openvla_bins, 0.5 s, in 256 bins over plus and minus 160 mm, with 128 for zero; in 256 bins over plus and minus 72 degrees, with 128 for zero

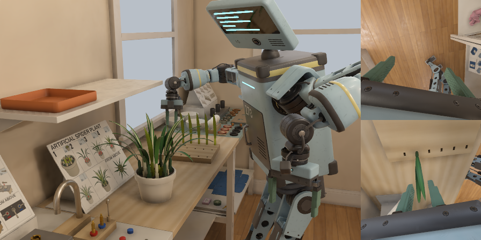R -46 15 1915, -2 100 0, 99 2 -16, 31. L 299 226 969, 2 97 22, -70 -14 70, 110. Base. Camera 686, -2 -97 -24

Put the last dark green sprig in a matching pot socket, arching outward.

126 129 130 128 130 128 73 128 128 128 128 128 128 255 128 128 128
